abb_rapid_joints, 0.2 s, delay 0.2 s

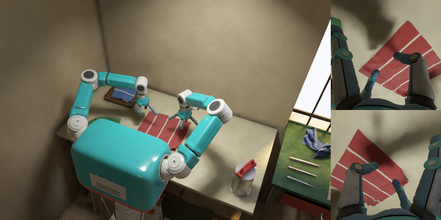R joints 115 45 -109 97 -65 64 63, 476 -133 109, 0 -1 -100, -100 -2 0, 46, tips 0 -30 123, 96 0 108, 0 30 123, -93 0 112. L joints 95 48 -81 99 -82 82 70, 471 136 107, 0 0 -100, 100 1 0, 46, tips 0 30 123, 95 0 109, 0 -30 123, -93 0 111. Torso joints 333. Base. Camera -684 -557 1460, 64 30 -71, 43 -90 0
T_ROB_R: MoveAbsJ [114.8,44.9,-108.9,96.9,-65.4,64.2,62.7], vmax, fine, tool0;
T_ROB_R: g_MoveTo 45.8;
T_ROB_R: Set_thumb [0.0,-29.6,123.2];
T_ROB_R: Set_index [96.0,0.0,108.3];
T_ROB_R: Set_middle [0.0,29.5,123.2];
T_ROB_R: Set_ring [-92.6,0.0,111.7];
T_ROB_L: MoveAbsJ [94.9,47.7,-81.5,98.6,-82.0,82.4,70.2], vmax, fine, tool0;
T_ROB_L: g_MoveTo 45.9;
T_ROB_L: Set_thumb [0.0,29.7,122.9];
T_ROB_L: Set_index [95.3,0.0,109.5];
T_ROB_L: Set_middle [0.0,-29.6,122.8];
T_ROB_L: Set_ring [-93.0,0.0,111.4];
Set_torso [333.3];
Set_base [0.0,0.0,0.0];

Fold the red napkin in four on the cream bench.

T_ROB_R: MoveAbsJ [113.1,43.7,-109.8,98.5,-67.9,61.5,64.6], vmax, fine, tool0;
T_ROB_R: g_MoveTo 46.3;
T_ROB_R: Set_thumb [0.0,-30.1,123.2];
T_ROB_R: Set_index [95.3,0.0,109.0];
T_ROB_R: Set_middle [0.0,30.1,123.1];
T_ROB_R: Set_ring [-95.3,0.0,109.1];
T_ROB_L: MoveAbsJ [92.9,47.4,-82.7,101.6,-84.5,80.2,73.5], vmax, fine, tool0;
T_ROB_L: g_MoveTo 46.0;
T_ROB_L: Set_thumb [0.0,29.9,122.9];
T_ROB_L: Set_index [96.6,0.0,108.6];
T_ROB_L: Set_middle [0.0,-30.0,122.8];
T_ROB_L: Set_ring [-95.9,0.0,108.6];
